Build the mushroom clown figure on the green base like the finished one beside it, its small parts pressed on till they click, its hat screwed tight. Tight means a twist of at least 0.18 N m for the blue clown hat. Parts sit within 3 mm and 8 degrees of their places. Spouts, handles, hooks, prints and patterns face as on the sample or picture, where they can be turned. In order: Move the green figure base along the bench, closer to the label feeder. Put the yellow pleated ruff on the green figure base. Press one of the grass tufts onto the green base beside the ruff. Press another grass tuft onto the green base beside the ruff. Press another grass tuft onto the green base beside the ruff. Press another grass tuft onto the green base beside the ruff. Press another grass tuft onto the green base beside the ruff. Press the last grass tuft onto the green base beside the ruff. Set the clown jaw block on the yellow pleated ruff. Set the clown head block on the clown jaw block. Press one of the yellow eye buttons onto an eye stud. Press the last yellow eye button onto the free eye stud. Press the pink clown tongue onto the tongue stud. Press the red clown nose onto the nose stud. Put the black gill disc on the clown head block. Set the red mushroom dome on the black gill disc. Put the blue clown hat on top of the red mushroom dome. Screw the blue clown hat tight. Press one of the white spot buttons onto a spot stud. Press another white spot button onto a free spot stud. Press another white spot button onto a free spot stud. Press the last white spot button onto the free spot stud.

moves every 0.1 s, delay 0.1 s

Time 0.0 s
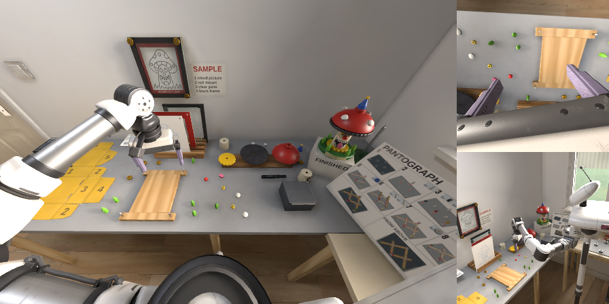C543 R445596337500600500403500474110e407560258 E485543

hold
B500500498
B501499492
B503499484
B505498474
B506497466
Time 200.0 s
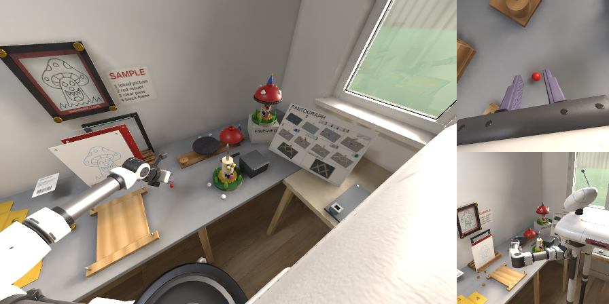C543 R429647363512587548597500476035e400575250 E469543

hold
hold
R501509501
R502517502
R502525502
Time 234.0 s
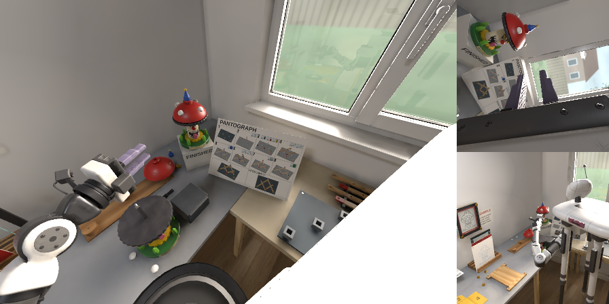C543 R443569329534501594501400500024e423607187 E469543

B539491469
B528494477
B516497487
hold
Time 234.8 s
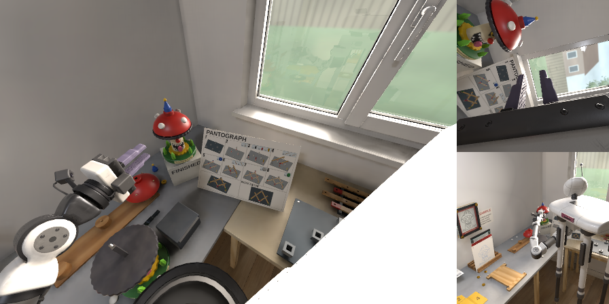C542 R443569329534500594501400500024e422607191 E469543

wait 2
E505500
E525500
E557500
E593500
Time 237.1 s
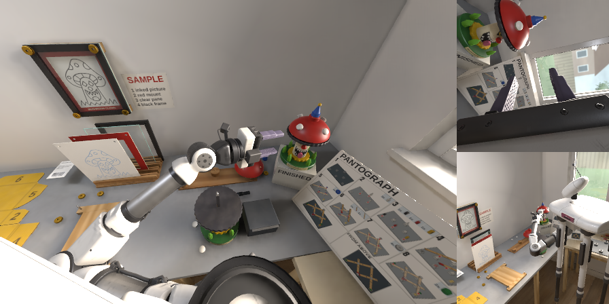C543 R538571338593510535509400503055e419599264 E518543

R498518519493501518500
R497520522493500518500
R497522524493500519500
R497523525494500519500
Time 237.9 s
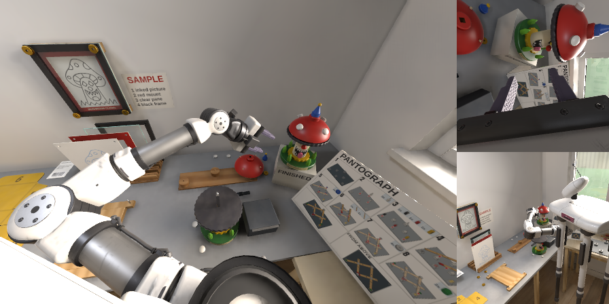C543 R536589357575561527558421519056e423567282 E518543

R495525527494500519500
R495526528494500519500
R495527527493500518500
R494527526493500518500
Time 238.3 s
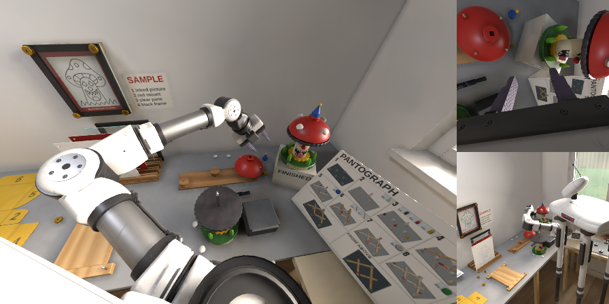C543 R534599368556580521576440525056e432556294 E518543

R494527525494500518500
R494527525494501519500
R494527524494501519500
R494527522493500519500
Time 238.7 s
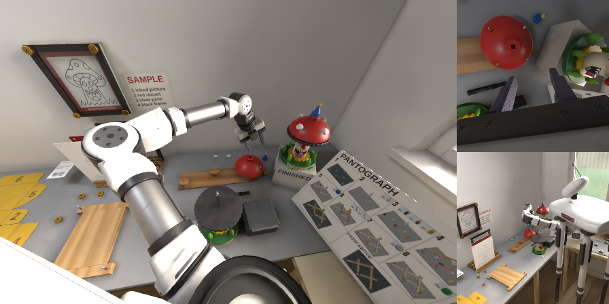C543 R532610378535593512588463529056e444550307 E518543

R494527519494500518500
R495526515494500517500
R495525512495500516500
R496520508496500513500
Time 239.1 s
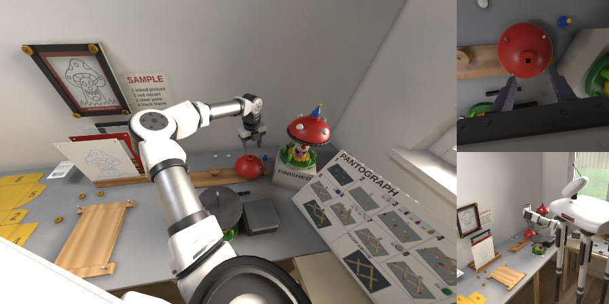C543 R530621385511599504594488531056e459549318 E518543

R497514503497500509500
R498507500498500505500
hold
hold
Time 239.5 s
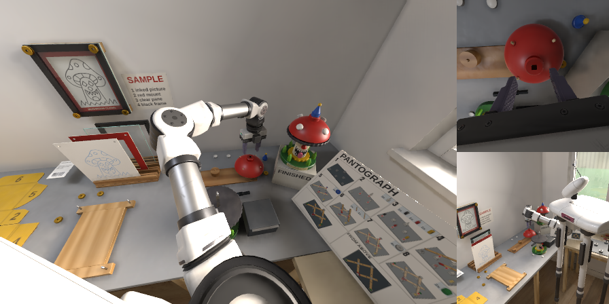C543 R529625386500600500595500531056e467550322 E518543

hold
hold
hold
R500500499
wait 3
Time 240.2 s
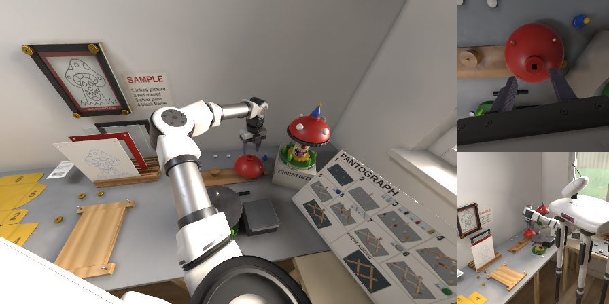C543 R529626386500600500595500531056e467550322 E518543

R501509501
R502518501
R502526501
R502527502
R502524501
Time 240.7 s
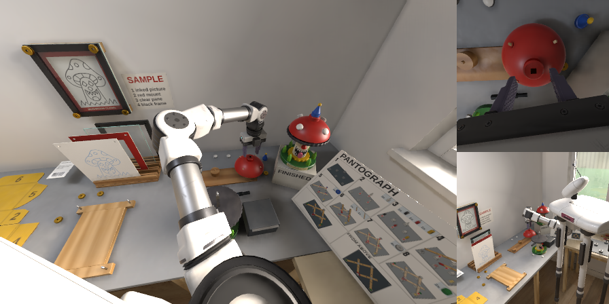C543 R529631386500600500595500531056e467553324 E518543

R501517500
R500509500
hold
hold
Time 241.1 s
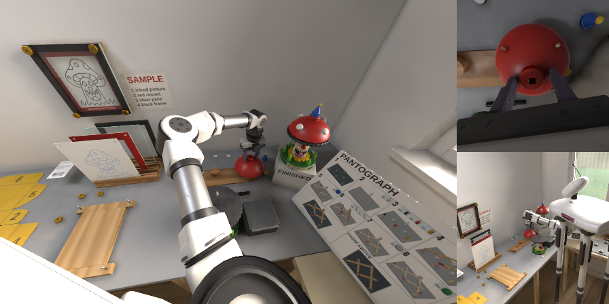C543 R530639387500600500595500531056e468557325 E518543

hold
R500499500500500500460
R500499500500500500460
R500500500500500500460
hold
R500500500500500500460
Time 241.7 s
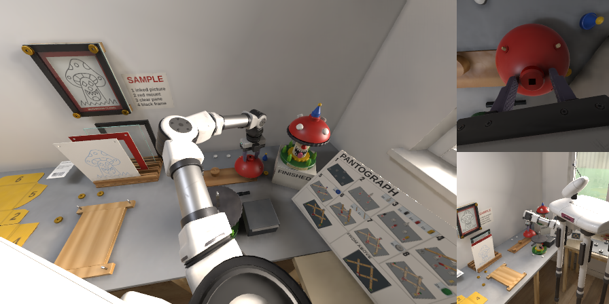C543 R530639387500600500595500531047e468557325 E518543

R500500500500500500490
R500500500500500500490
R500500500500500500490
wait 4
R500489500
R501476499
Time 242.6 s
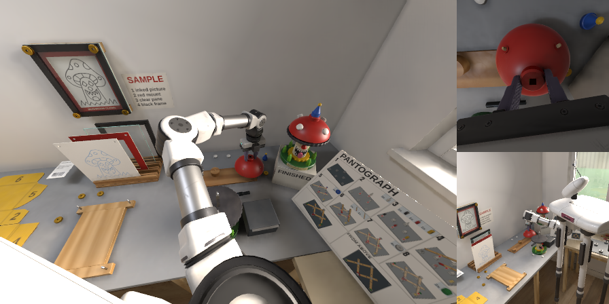C543 R530639387500600500595500531039e468557325 E518543

R501461493
R502453484e491478488
R502452473e481486485
R503456463e476496485
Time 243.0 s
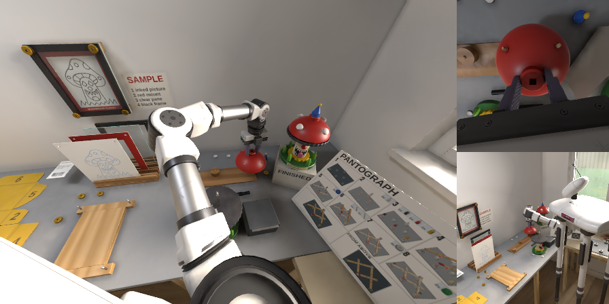C543 R530624383500600500595500531039e466550322 E518543

R503461456e475496483
R503463452e476497483
R502465450e478496483
R502468448e478503485
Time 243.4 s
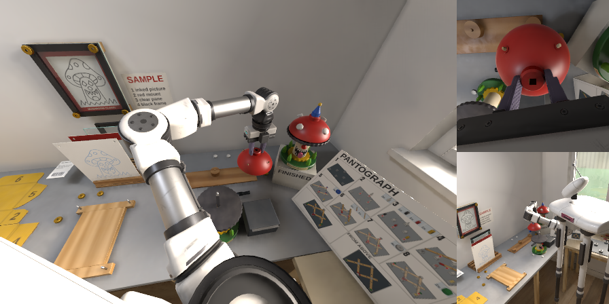C543 R531608365500600500595500531039e457548316 E518543

R501471447e481498484
R500472446e483493482
R499472446e484485479
R498473445
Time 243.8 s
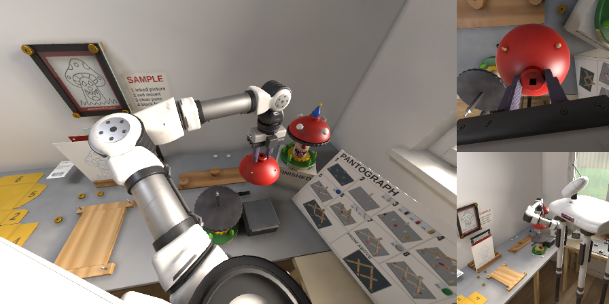C543 R530597344500600501595500531039e449546309 E518543

R496475445
R493477445
R488479448
R484482453
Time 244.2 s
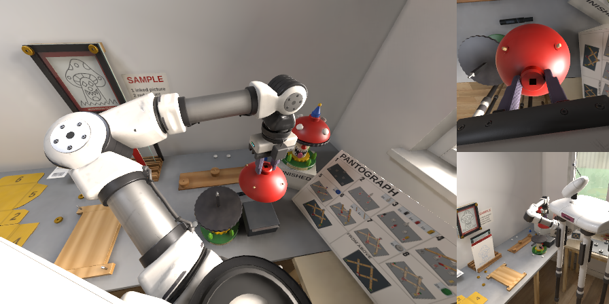C543 R528588323499600501595500531039e443541299 E518543

R481488467
R481494481
R487498492499501499500
hold
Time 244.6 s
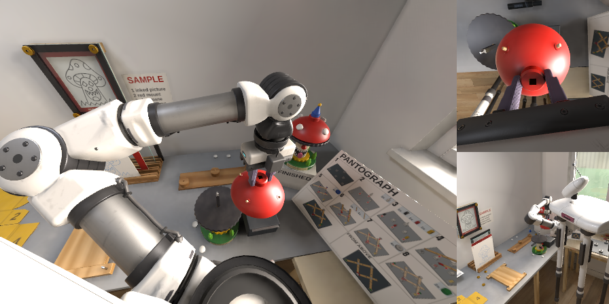C543 R521584312499600500595500531039e435540289 E518543

hold
hold
R489499502
R477499503
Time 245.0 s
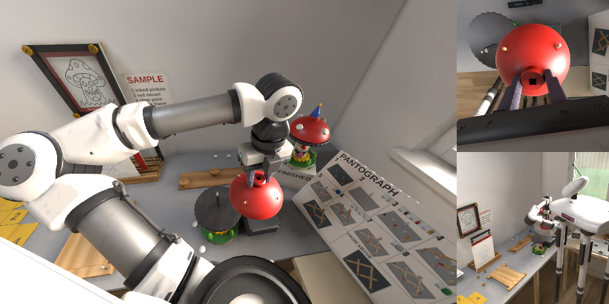C543 R520584311500600500595500530039e434542288 E518543

R466499503e480521479
R462499503499500500500e480520475
R460499504e482509465
R460499504e485501460
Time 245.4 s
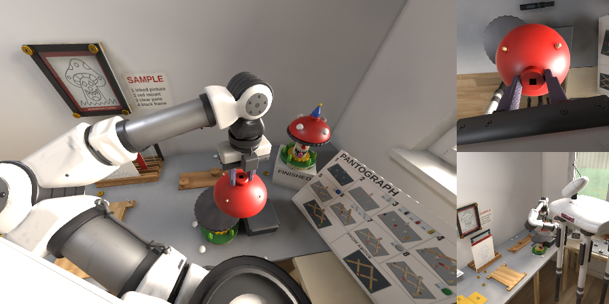C543 R509584312500600499595500530039e427548281 E518543

R463500503e489494457
R467503503e492498465
R479507503e495501479
R490510501
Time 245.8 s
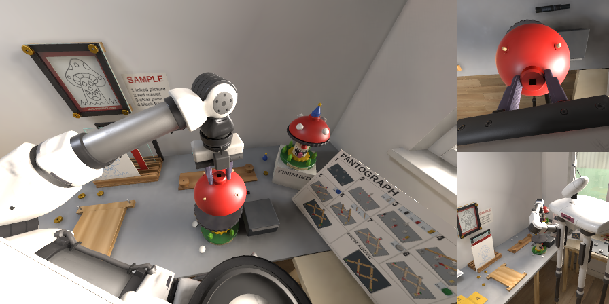C543 R494585314500600499595500530039e422548265 E518543

R498512500
R500512500
R501511500
R501510500
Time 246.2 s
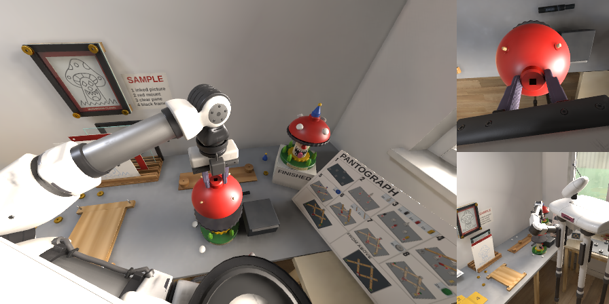C543 R491590314500600499595500530039e420551263 E518543

R500506499
R500502499499500500500
hold
hold
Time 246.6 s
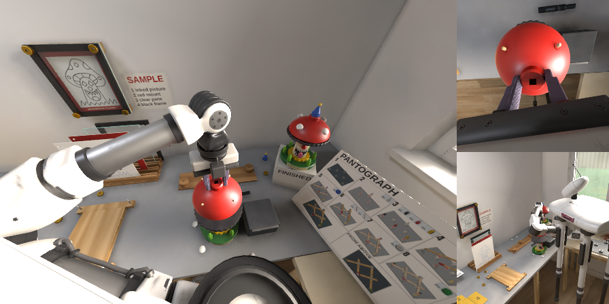C543 R491593314500600499595500530039e420552263 E518543

R500509499
R500520499
R500528500
R500529500
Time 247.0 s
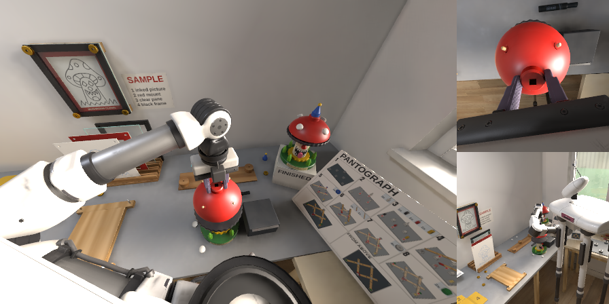C543 R491598314500600499595500530039e419553263 E518543

R500523499
R500516499
R500511499
R500509499
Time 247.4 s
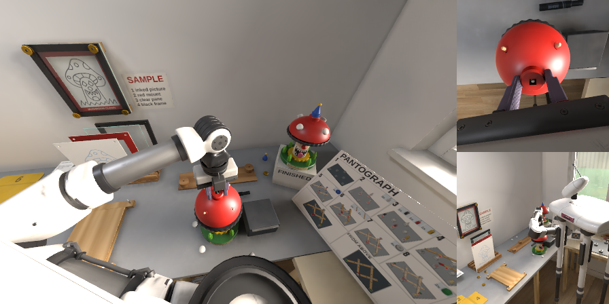C543 R491607314500600499595500530039e418558263 E518543

R500505499
hold
hold
R500501499500500501511
hold
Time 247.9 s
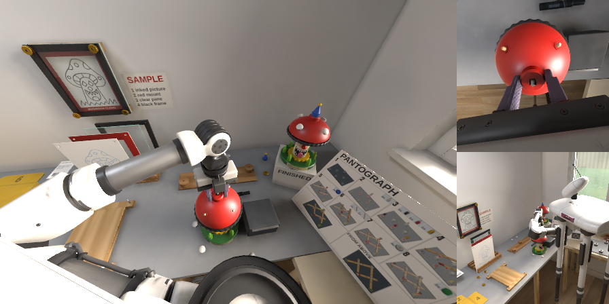C543 R491608315500600499595500530039e418559263 E518543

hold
hold
hold
hold
hold
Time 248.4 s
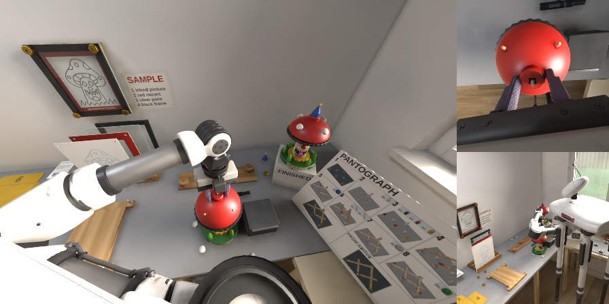C543 R491609314500600499595501530045e418559263 E518543

hold
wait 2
R500488500
R500477501500499499500
R503470504500495500500
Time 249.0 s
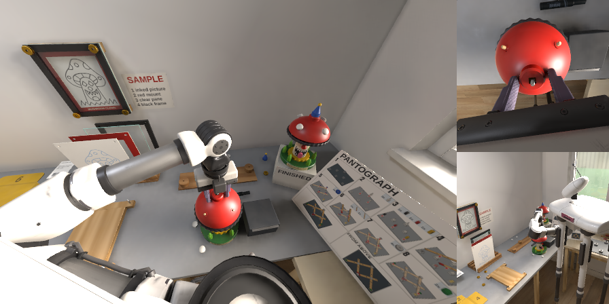C543 R491609314499600499595501530050e418558263 E518543

R507472510500489500500
R515479521500484500500
R522489532500482500500
R527499541500481500500
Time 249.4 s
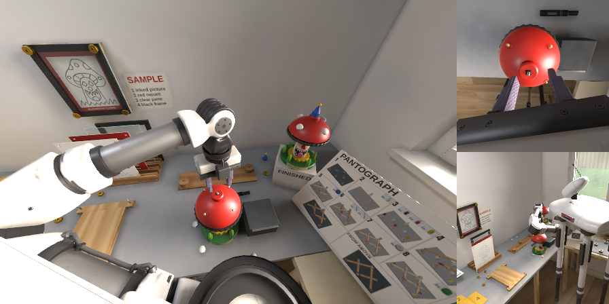C543 R494597318500600499591501542050e421550267 E518543

R530506546500481500500e523494552
R532511548501481500500e524508557
R532515548501482500500e527509554
R532517547501483500500e530503547
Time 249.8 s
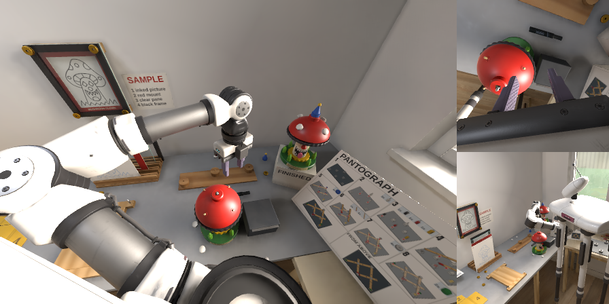C543 R504597333500600498579501562050e431546287 E518543

R531518546501484500500e533501543
R531520546501485500500e534504541
R531522546501485500500e535507539
R531523546501485500500e536510537
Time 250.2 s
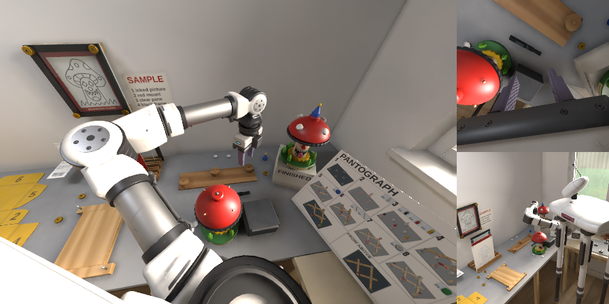C543 R517604351500600498562501578050e444547304 E518543

R530524545501485500500e537512535
R530525545501485500500e538516533
R530525544501485500500
R529527544501485500500
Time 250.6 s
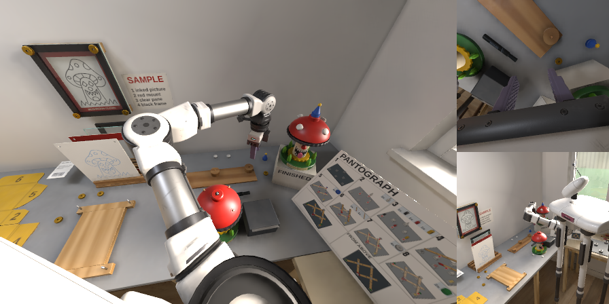C543 R531614371500600499543501591050e459552318 E518543

R529527544501485500500
R529529543501484500500
R529531542501484500500
R527533541501483501500
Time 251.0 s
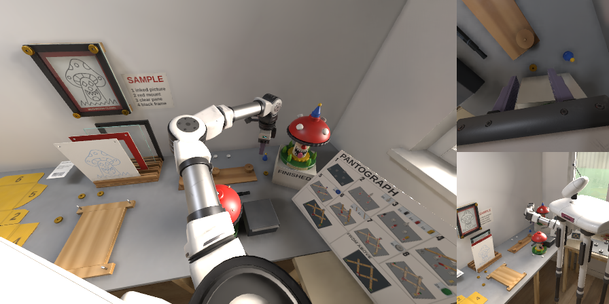C543 R543624389500600499522501597050e476559329 E518543

R526534540501483501500
R524534536501483500500
R520534529501483500500
R512528519501486500500
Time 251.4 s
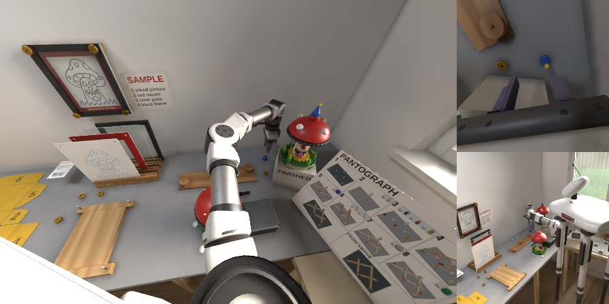C543 R554637404500600499499501600050e497569335 E518543

R506521510501490500500
R501511504501494500500
hold
hold
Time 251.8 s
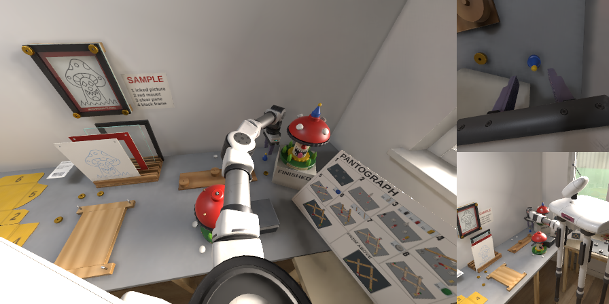C543 R558645409500600500484500599050e507576335 E518543

hold
R499511501500501500493
R498522501
R497533501
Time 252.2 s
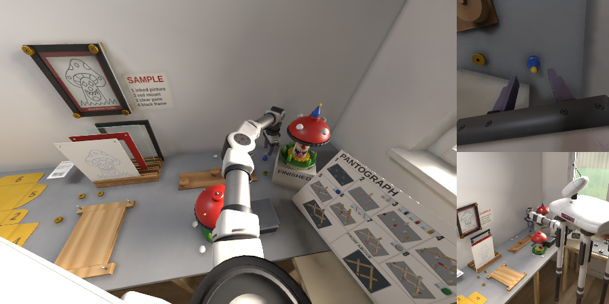C543 R558646410500600500484500599050e507576335 E518543

R497535500
R498530500
R499521500
R500511501
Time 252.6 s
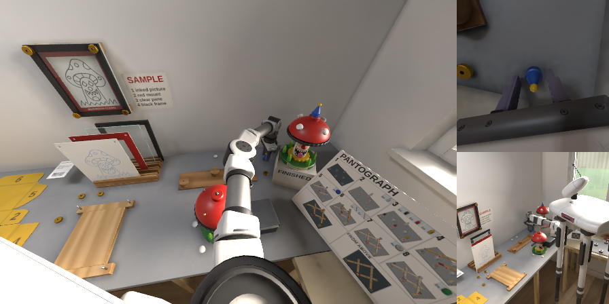C543 R557660410500600500484500599043e508583335 E518543

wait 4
R500500500500500500460
R500500500500500500460
R500500500500500500460
hold
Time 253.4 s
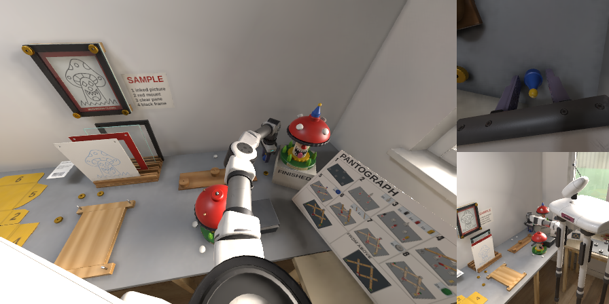C543 R557662410500600500484500599043e509585335 E518543

hold
R500500500500500500466
hold
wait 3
R497490501
